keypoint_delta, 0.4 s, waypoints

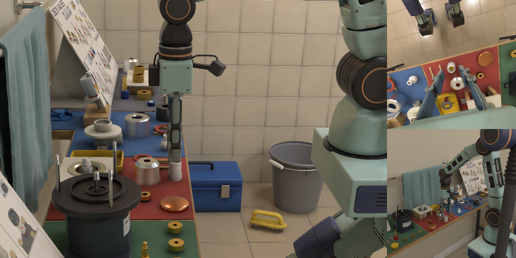R -24 450 1082, 1 100 0, 8 0 -100, 45. Base. Camera 521, 1 36 93, 100 -3 0

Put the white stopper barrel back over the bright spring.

R501526501500499499500499499
